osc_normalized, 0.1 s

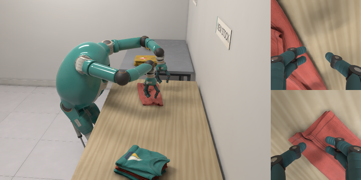R 518 -80 64, 10 2 -99, -93 37 -8, 40, tips 0 -29 145, 12 28 147, -12 28 147. L 564 158 95, 18 3 -98, 96 -22 17, 40, tips 0 29 146, 12 -28 147, -12 -28 147. Base. Camera 863 -2032 945, -22 90 -39, 97 24 1

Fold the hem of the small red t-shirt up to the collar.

[-0.015, -0.011, -0.003, 0.006, 0.018, -0.099, 0.37, 0.000, 0.000, 0.000, 0.000, 0.000, 0.000, 0.000, 0.000, 0.000, 0.007, -0.054, 0.003, 0.007, 0.020, -0.087, 0.36, 0.000, 0.000, 0.000, 0.000, 0.000, 0.000, 0.000, 0.000, 0.000, 0.000, 0.000, 0.000]
